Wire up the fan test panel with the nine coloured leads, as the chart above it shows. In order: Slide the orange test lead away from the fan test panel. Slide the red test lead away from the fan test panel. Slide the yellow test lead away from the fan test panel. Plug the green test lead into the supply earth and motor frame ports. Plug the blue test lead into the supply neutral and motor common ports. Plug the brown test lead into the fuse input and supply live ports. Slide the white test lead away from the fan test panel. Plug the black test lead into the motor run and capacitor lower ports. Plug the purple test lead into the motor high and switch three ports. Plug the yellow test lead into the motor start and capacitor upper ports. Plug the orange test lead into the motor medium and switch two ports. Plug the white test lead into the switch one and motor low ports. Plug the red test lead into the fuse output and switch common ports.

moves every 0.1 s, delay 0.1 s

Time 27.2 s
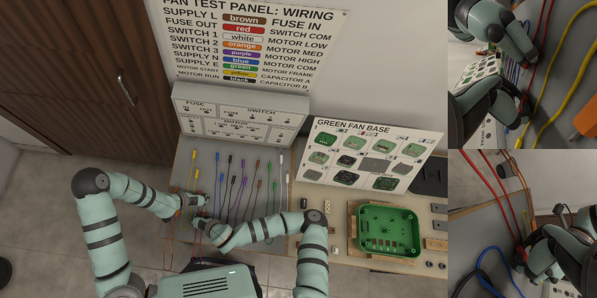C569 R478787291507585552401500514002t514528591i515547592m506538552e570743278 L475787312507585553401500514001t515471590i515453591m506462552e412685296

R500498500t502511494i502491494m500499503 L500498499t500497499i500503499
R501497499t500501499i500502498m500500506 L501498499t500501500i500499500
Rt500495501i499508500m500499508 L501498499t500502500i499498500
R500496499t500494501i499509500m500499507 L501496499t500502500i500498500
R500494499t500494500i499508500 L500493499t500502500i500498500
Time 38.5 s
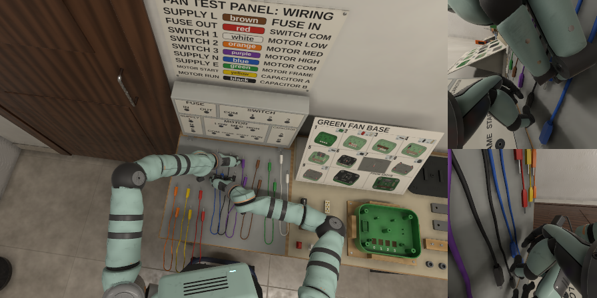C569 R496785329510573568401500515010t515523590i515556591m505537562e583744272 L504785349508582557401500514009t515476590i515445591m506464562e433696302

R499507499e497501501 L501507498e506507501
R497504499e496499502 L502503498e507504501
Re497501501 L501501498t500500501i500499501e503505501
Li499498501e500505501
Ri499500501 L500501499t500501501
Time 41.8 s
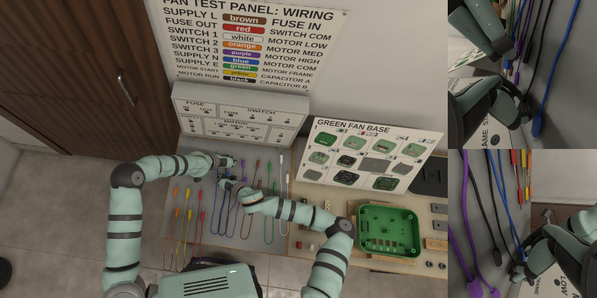C569 R502778328510573568401500515002t514528591i515548592m505538552e589738271 L500785350508582557401500514001t515471590i515452591m506462552e431695302

R502499499 L479487500
R498500499 L478486500
R494502500 L480486499
R491505500 L482488499m500500501
R489507500 L485491499
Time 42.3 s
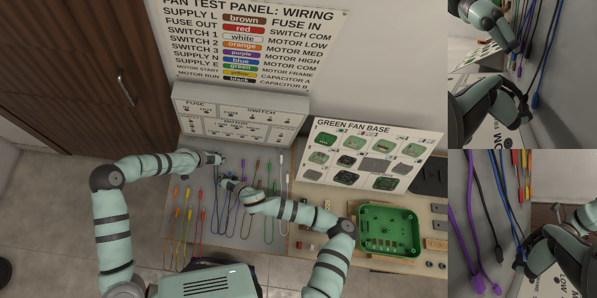C569 R503778328510573568401500515003t514528591i515548592m505538552e590738271 L489779350508582557401500514001t515471590i516452591m506462552e418692300

R488509501 L488493498
R488510501 L492494498
R490510500 L495495498
R493509499 L497496498
R495507499500500500500
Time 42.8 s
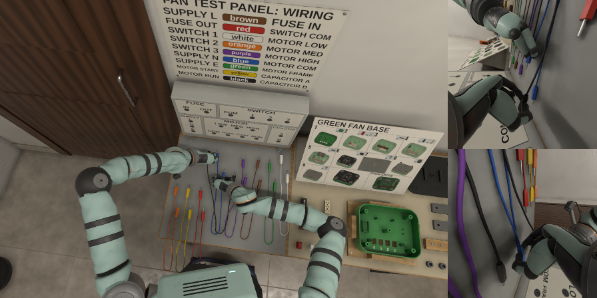C569 R497784329510573568401500515003t514528591i515548592m505538552e584743272 L483776350508582557401500514001t515471590i516452591m506462553e411691298

R498504499
R499502499
hold
hold
hold
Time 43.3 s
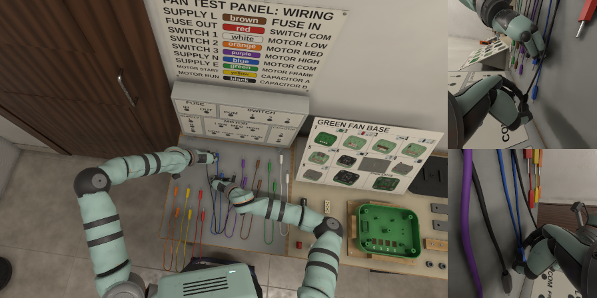C569 R495787329510573568401500515003t514528591i515548592m505538552e582745272 L483775350508582557401500514001t515471590i516452591m506462553e411691297

hold
hold
R501499499 L501498498
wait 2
Rt501511495m500500501
R500498499t501507496i501494496m500499503
Rt500500499i500502498m500498506
R500497499t500496501i499507500m500499506
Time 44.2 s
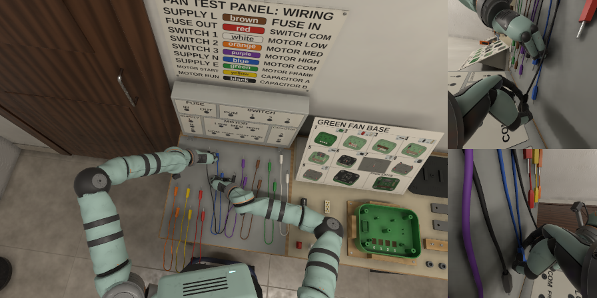C569 R495787329510573567401500515002t515528590i515548591m505537555e582745272 L483775350508582557401500514001t515471590i516452591m506462553e411691297

R500494499t500495501i499508500
R500490499t500495500i499507500m500500502 L501497498
R501484498t500498499i500503500m500500502 L504494498
R504477498m500500504 L508491497
R513472497i500499500m500500503 L514490497
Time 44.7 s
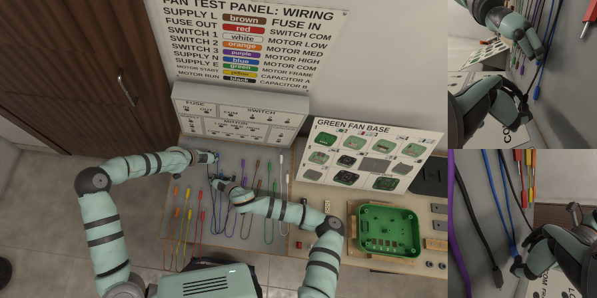C569 R496780329510573568401500515011t514523590i515556591m505537560e583741273 L484774350508582557401500514001t515471590i516452591m506462553e412689297

R521470496499500500500i500499500 L520490497499500501500
R528471495 L522492497498500501500
R531473494499499500500 L523494496498500500500
R533477493 L522497497498499500500
R535481492499499500500 L520498497498499500500
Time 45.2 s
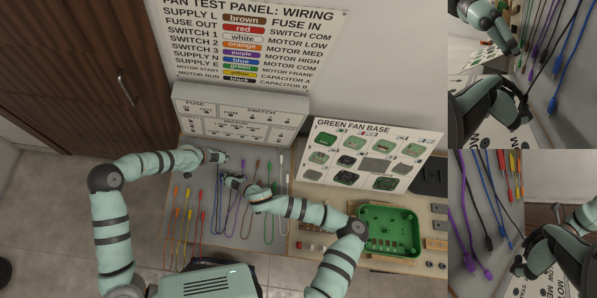C569 R509767327510574567401500515010t514523590i515556591m505536562e594730270 L495771349507584554401500514001t515471590i516452591m506462553e421686298

R537488490498499500500 L517502497
R538495489 L514505498
R539500488499499500500 L512507498
R539503487 L511509498
R537505488499499500500 L510510498
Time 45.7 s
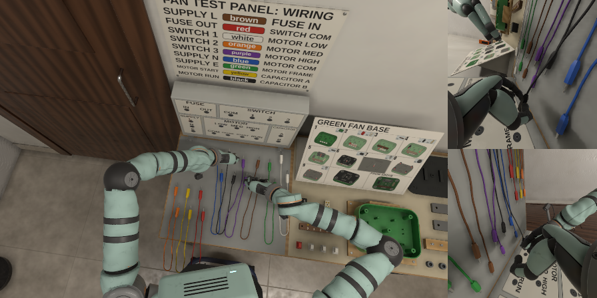C569 R532764320508575566401500513010t514523590i515556591m505536562e613719252 L504775348507585553401500513001t515471590i516452591m506462553e433687300

R533506491498499500500 L508511499
R527509497 L504515499
R521512502 L500518500
R514512504 L497517501
R508510505 L496515501
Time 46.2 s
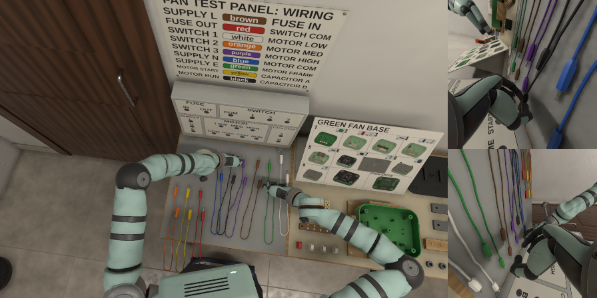C569 R546769319507576565401500512010t514523590i515556591m505536562e618715243 L507783348507585553401500513001t515471590i516452591m506462553e436693301

R504506504499499500500 L497510500
R502503502 L498505499
L498501498
Lt501492496i501508496
R499499499 Lt501490495i501510494
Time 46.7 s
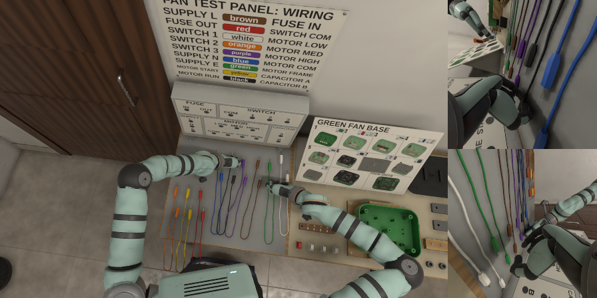C569 R548772321507577564401500511010t514523590i515556591m505536562e618715243 L506787349507584553401500513001t515471590i516452591m506462553e436697302

Lt502488494i502512493
Lt502486493i503513492
Lt502484491i503515490
R498498499 Lt503482490i504516489
R497498499
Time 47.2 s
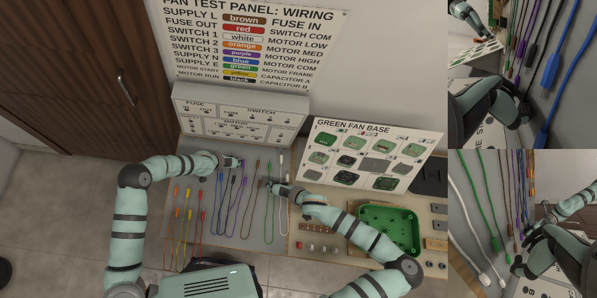C569 R548772321507577564401500511010t514523590i515556591m505536562e618715243 L506787349507585553401500513001t515471589i516452590m506462553e436697302

Li504517489
Lt502482490
hold
hold
Lt501490495i502510495
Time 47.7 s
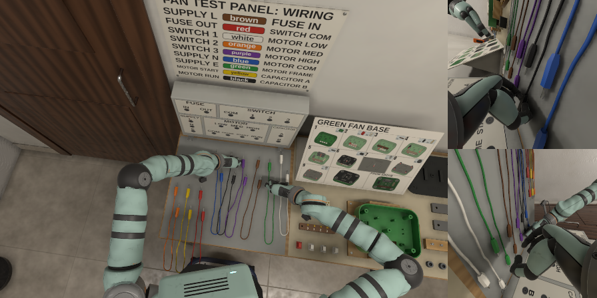C569 R548772321507577564401500511010t514523590i515556591m505536562e618715243 L506787349507585553401500513001t515471590i515452591m506462553e436697302

L500499499t500500499i500501500
Lt500501500i500499500
L500498499t500502500i500498500
L500495498t500502500i499497500
L500490498t500502500i499497500
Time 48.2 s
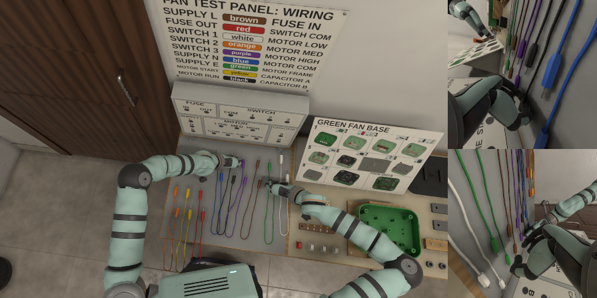C569 R548773321507577564401500511010t514523590i515556591m505536562e618715243 L506787349507585553401500513005t515473590i515450591m506462553e436697302

L500482498t500504500i499495500m500501503
L503476498t500503500m500502506
L512469496499500500500m500502506
L521464494m500500505
L529466491t500500501m499499504
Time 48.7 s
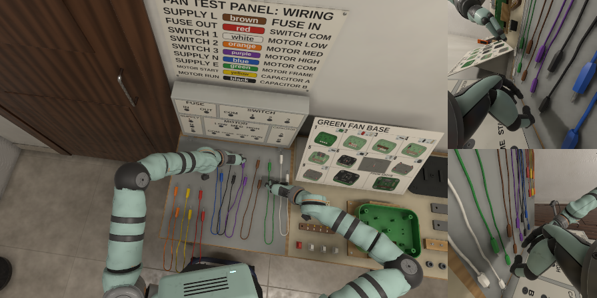C569 R548772321507577564401500511010t514523590i515556591m505536562e618715243 L512773348507585552401500513009t515477590i515445591m506464559e439686299

L535471488499500500500
L539481485
L541491482499500500500m500500501
L541500484499500500500
L539508487
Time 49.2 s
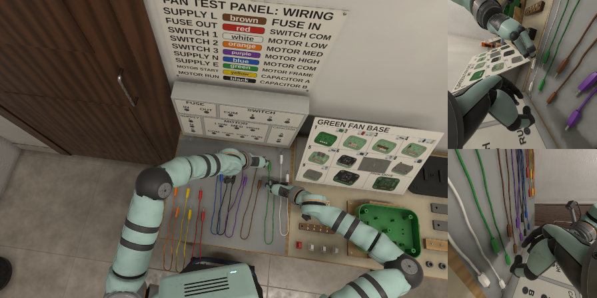C569 R548772321507577564401500511010t514523590i515556591m505536562e618715243 L534765340506586550401499514010t515477591i514445591m505463562e458681293

L530513494
L520515501500500500500
L510513504
L504509504500500499500
L501504502
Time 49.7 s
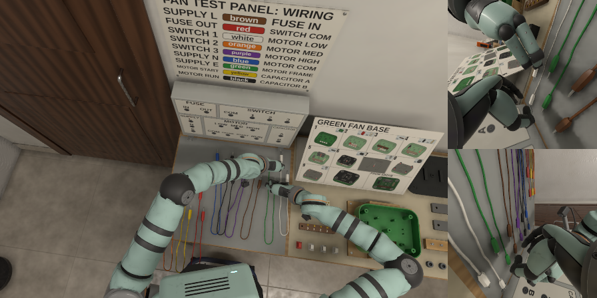C569 R548772321507577564401500511010t514523590i515556591m505536562e618715243 L545773340506587549401499513010t515477591i514445591m505463562e467691293

hold
hold
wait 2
L498498499
L497498499
hold
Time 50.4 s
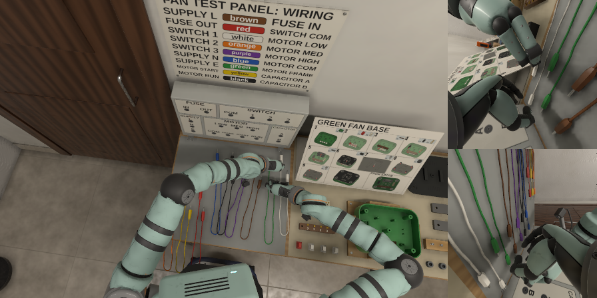C569 R548772321507577564401500511010t514523590i515556591m505536562e618715243 L544773340506587550401500513010t515477591i514445591m505463562e466692294

hold
L499498499
hold
R499501499 L499500499
R499505499 L499504498
R499510498 L499510498500499500500
R498516497 L499516499500498500500
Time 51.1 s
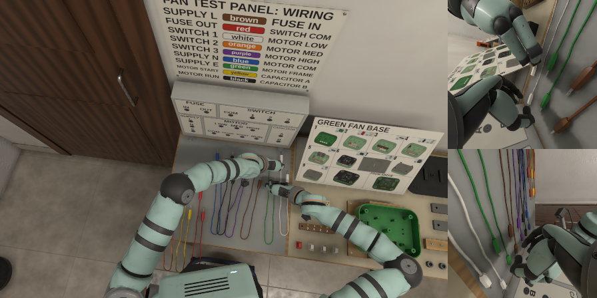C569 R548775321507577564401500511010t514523590i515556591m505536562e618717243 L544775340506587550401500513010t515477591i514445591m505463562e467694294

R498519497 L500519498500498500500
R499519498 L500519499
R499516498 L499516498
R499512498 L498513498
R499509498 L498509498
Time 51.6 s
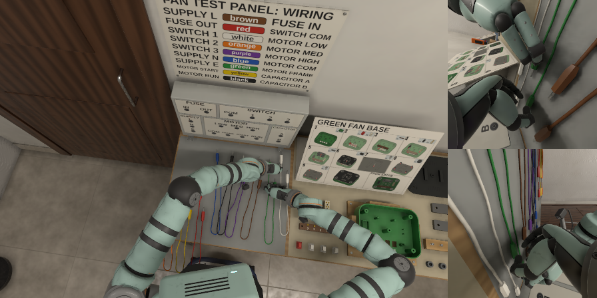C569 R548784320506577564401500511010t514523590i515556591m505536562e617724244 L545785340505587549401500511010t515477591i514445591m505463562e470700293

R498505499 L499505499
R498502499 L499502499
Li500500501
hold
hold
hold
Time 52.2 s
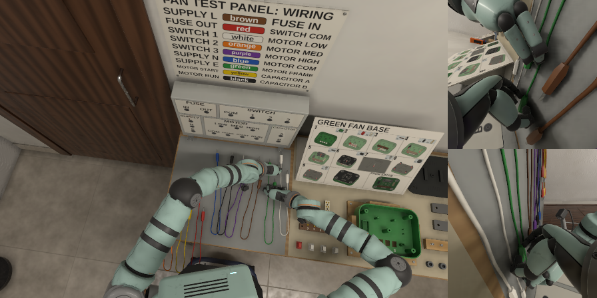C569 R548787320507577564401500511010t514523590i515556591m505536562e617726244 L544787340505587550401500511010t514477590i515445591m505463562e471702294

R500499500t500500501
Li500499502
R500499500
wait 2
Rt500502500i500497500 L499501499t501497500i500502501
Rt500504500i500495500 L499500499t500495500i500504501
Li500505500
Ri501495500 Lt500497500
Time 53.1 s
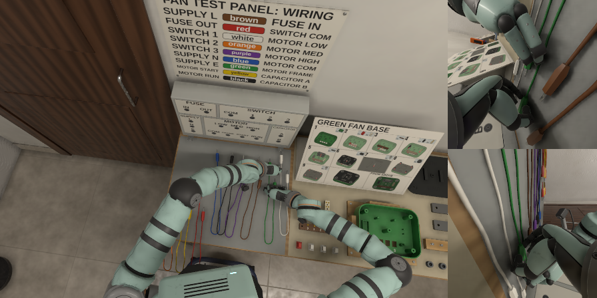C569 R548787320507577564401500511006t514526590i515553592m505536562e617726244 L545787340505587550401500511006t514474590i515447592m505463562e471702294

Rt501502500i501495500 Li500505500
Ri501495500 Lt500499500
Rt501502498i501496498 Lt501499499i501503499
Rt501511494i502488493m500500498 Lt501491495i502510495m500500498
Rt502518489i503482488m500500497 Lt502484490i503516490m500500497
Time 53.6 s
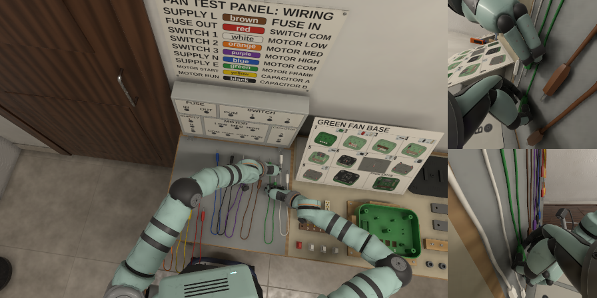C569 R548787320507577564401500511003t515528590i516549592m505536562e617726244 L545787340505587550401500511003t514472590i515450591m505463562e471702293

Rt503519489i504482488 Lt502483490i503516490
Ri504482488m500500497 Lt503482489i504517489m500500497
hold
Rt502519489m500500497 Lm500500497
Ri504482488 Li504517490
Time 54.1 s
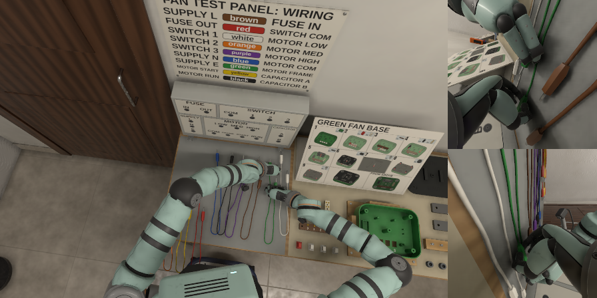C569 R548787320507577564401500511001t515529590i515548591m505537558e617726244 L545787340505587550401500511000t515470589i515452590m505463558e471702293

hold
Rm500500498 Lm500500498
R499496498 L498496498
R500491496 L497491496
R500482494t503518490i504483489m500501498 L496482493t502485491i503515491m500499498
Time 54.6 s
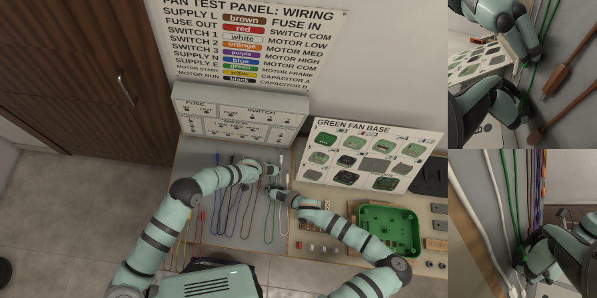C569 R548786320507577564401500511000t515529590i516547592m505537555e618725243 L544787340505587550401500511000t515470590i515452591m505463555e471700293

R500473491t502513493i503487492 L494474490t501489494i502511494
R499464490t501510496i502490495m500501498 L492465488t501491495i502509495m500499498
R499458490t501511495i502489494 L489458487t501489494i502511494
R498454492499500500500t501513493i503487492 L487453487499500502500t501487492i500513492
R497452494t501516491i502485490 L486451487499500503500t502485491i503514491
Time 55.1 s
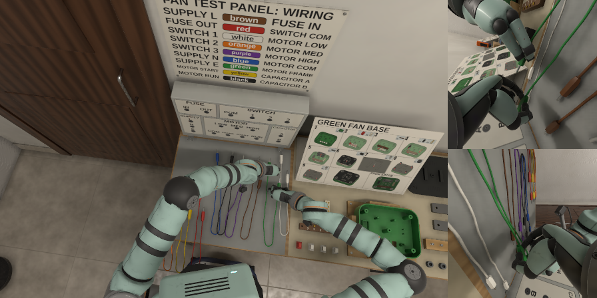C569 R549769315507577564401500511001t515529591i517547592m505538553e620711238 L540769335505586550401499511001t515471590i515452591m505462552e468679288

R497451495498500500500t502518489i502484489 L485451487499500504500t502483490i504516490
R497450496t503519488i504482488 L484451488499500504500t502482489i503517489
R495451498498500500500t503520487i504481486 L482451489498500503500i504516489
R492453499 L480452490498500503500e462481499
R486456502499501500500 L473455493499501504500
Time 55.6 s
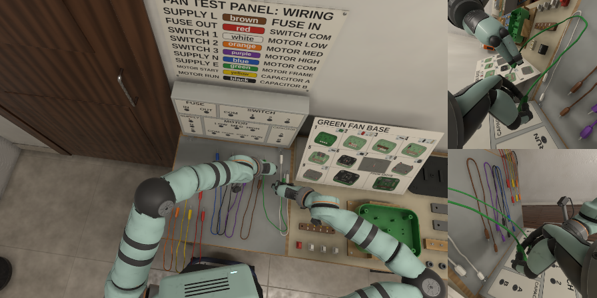C569 R547742313507579561401500511001t515529590i515547592m505538552e619698236 L532743329500587548401494511001t515471590i515452591m505462552e452661282

R478461506498501501500t502518489i504484488 L466461497499500504500
R469470510t501514493i503487492 L459470501498500503500e453498504
R462480514499500500500t501510495i502490494 L453478506498500504500
R456488517499500500500t501511494 L449487510499500504500
R454493517499500500500t501513493i502488492e470494541 L449493511499500503500
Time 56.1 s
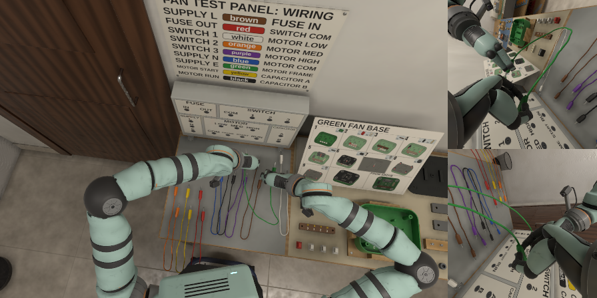C569 R534727318507580559401500512001t515529591i516547592m505538552e613694248 L513727329495588547401488511001t515470590i515452591m505462552e432658282

R453495517499500500500t502516491i502486490 L449495512499500503500
R453496516t502517490i502484489 L449496511499500504500e463511498
R453498517500501501500t503519488i503482487 L449497512499500504500e466511496
R454498518499501501500t502520487i504482486 L449497512499500504500e466513495
R454497518t502520487 L449498512499500504500e469514495
